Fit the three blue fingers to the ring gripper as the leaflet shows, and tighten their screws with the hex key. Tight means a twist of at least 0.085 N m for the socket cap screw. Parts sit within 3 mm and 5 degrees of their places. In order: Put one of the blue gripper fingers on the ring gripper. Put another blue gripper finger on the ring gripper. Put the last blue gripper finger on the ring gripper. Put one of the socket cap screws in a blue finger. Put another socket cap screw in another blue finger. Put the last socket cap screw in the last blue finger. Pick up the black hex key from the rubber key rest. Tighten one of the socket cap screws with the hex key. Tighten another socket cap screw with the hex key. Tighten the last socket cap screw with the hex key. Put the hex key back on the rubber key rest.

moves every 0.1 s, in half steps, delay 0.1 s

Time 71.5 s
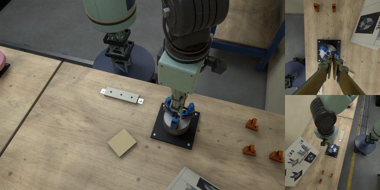C558 R519645331500600500444500417003e490484416

R500502500500584500500
R500502500500584500500
R500502500500582500500
R500502500500582500500
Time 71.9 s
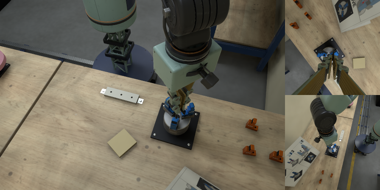C558 R519645331500600500406500465003e490484416

R500502500498584500500
R500502500500584500500
R500502498500584498500
R500502498500584498500
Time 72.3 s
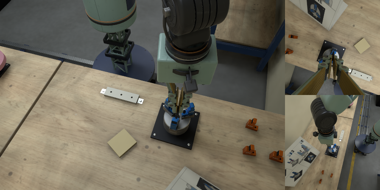C558 R519645331500600500403500525003e490484416

R500502500500584500500
R502502500498584500500
R500502500500582500500
R500502498500582500500
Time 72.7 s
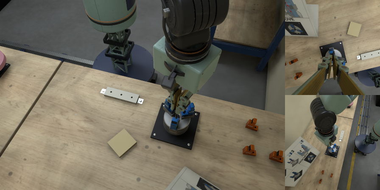C558 R519645331500600499435500576003e490484416

R500502498500584498500
R500502500500584500500
R500502500498584500500
R500502500500584500500
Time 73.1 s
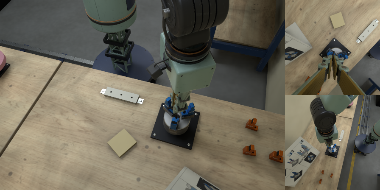C558 R519645331500600500490500600003e490484416

R500502500500584500500
R500502498500584498500
R500502500500584500500
R500502500498584500500
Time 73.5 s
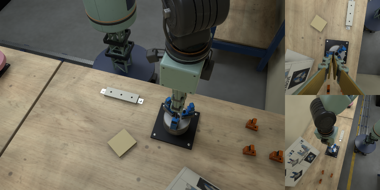C558 R519645331500600501556500583003e490484416

R502502500498578500500
R500502500498550500500
hold
hold
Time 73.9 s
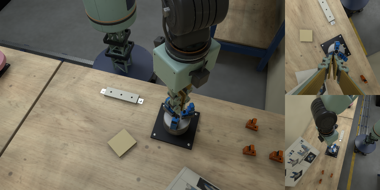C558 R519645331500600500583500556003e490484416

hold
R500486498500488500500
R500472498500474500500
R500472500500448500500
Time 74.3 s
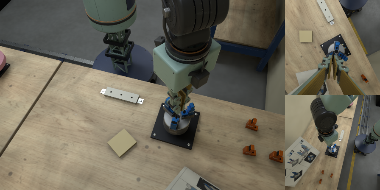C558 R519644331500600500580500560003e489483417

R500488502500426500500
R500500500500416500500
R500500500502414500500
R500498500500416500500
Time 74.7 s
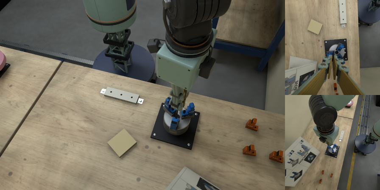C558 R519641331500600500539500592003e489482418

R500498500500416500500
R500498500500416500500
R500498500500414500500
R500500500502414500500
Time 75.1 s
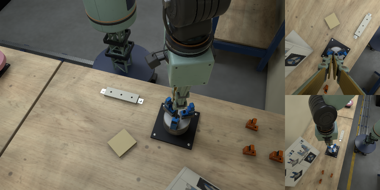C558 R519641331500600500478500597003e489482418

R500498500500414500500
R500498498500416500500
R500498500500416500500
R500498500500414500500
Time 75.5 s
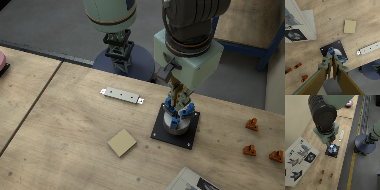C558 R519640331500600500425500566003e489482418

R500498500500414500500
R500498500500414500500
R500498500500414500500
R500498500500414500500
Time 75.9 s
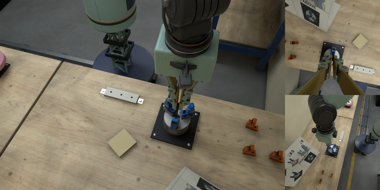C558 R519640331500600500400500509003e489481418

R500498500500414500500
R500498500500414500500
R500498500500414500500
R500498500500414500500
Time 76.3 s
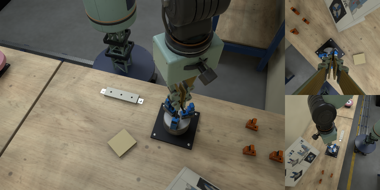C558 R519639331500600500414500449003e489481418

R500498500500414500500
R500498500500414500500
R500498500500414500500
R500498500500414500500
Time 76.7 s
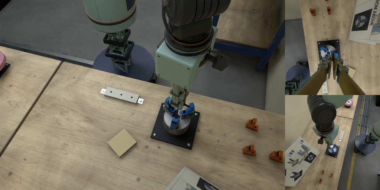C558 R519639331500600500468500405003e489481418

R500498500500414500500
R500498500500414500500
R500498500500414500500
R500498500500414500500
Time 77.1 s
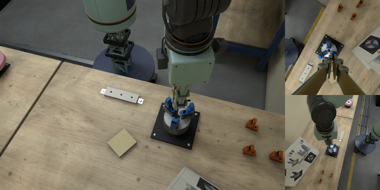C558 R519639331500600500523500403003e489481418

R500498500498416500500
R500498500498416500500
R500498500500416500500
R500498500500428500500
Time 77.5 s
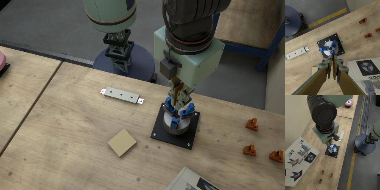C558 R519638331500600500575500434003e489481419

R500500500500446500500
R500498500500470500500
hold
hold
